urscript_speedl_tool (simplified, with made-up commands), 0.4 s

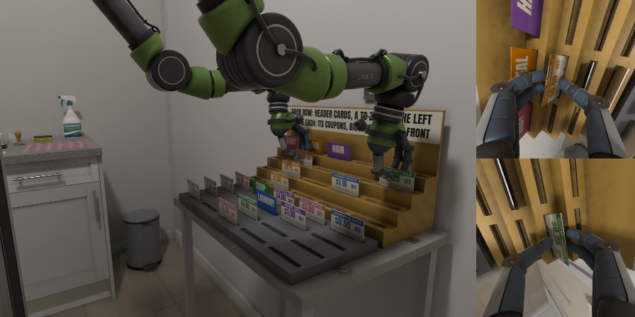R 360 183 728, 38 84 40, 78 -52 35, 20, tips 0 -12 145, 12 24 147, -12 25 146. L 197 182 1006, 53 83 15, -68 52 -51, 20, tips 0 13 146, 12 -24 146, -12 -24 146. Base. Camera 305, 0 20 98, 100 1 0

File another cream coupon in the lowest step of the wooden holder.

right: speedl(in_tool([0.170, -0.057, -0.064, 0.00, 0.00, 0.00]), a=5)
right: rq_move(215)
right: set_thumb([0.000, 0.000, 0.000])
right: set_index([0.000, 0.000, 0.000])
right: set_middle([0.000, 0.000, 0.000])
left: speedl(in_tool([-0.043, 0.109, -0.134, 0.05, 0.00, 0.00]), a=5)
left: rq_move(214)
left: set_thumb([0.000, 0.000, 0.000])
left: set_index([0.000, 0.000, 0.000])
left: set_middle([0.000, 0.000, 0.000])
set_base([0.000, 0.000, 0.000])
